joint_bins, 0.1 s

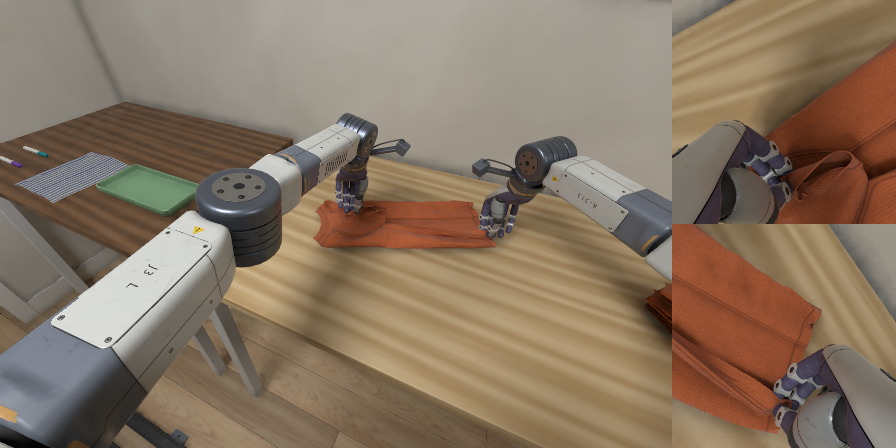R joints 80 39 -78 61 -106 76 -156, 680 -311 29, -35 1 -94, 94 -3 -35, 0, tips 16 49 120, 25 59 125, 4 57 125, -12 52 122, -28 54 109. L joints 88 -9 -96 18 86 -72 34, 729 10 38, -34 -3 -94, -94 -8 34, 0, tips 14 -50 120, 22 -59 126, 3 -57 125, -12 -52 122, -28 -54 110. Torso joints 571. Base. Camera 134 8 510, 75 7 -66, 10 -100 0

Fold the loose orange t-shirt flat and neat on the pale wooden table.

127 131 128 134 125 124 131 1 127 125 131 128 130 130 128 129 129 128 129 128 128 129 128 129 136 125 145 124 131 139 0 127 132 131 128 126 129 128 127 129 128 127 128 128 127 128 128 128 128 128
